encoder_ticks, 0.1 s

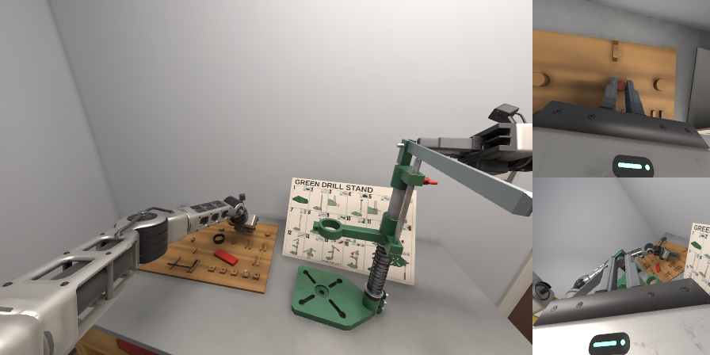R joints 95 36 -78 52 -9 78 -46, 565 -114 450, -6 100 0, 87 5 -50, 15. L joints 74 34 -88 42 -104 42 18, 695 351 37, 56 2 -82, 6 -100 1, 15. Torso joints 418. Base. Head 22 20. Camera 126 35 512, 87 36 -34, 38 -92 0
3134,2452,1158,2636,1948,2931,1530,15,2891,2429,1047,2529,869,2528,2254,15,418,0,0,2048,2303,2277

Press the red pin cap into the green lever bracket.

3135,2452,1158,2636,1947,2931,1530,5,2912,2488,1060,2645,863,2539,2336,0,418,0,0,2048,2303,2277
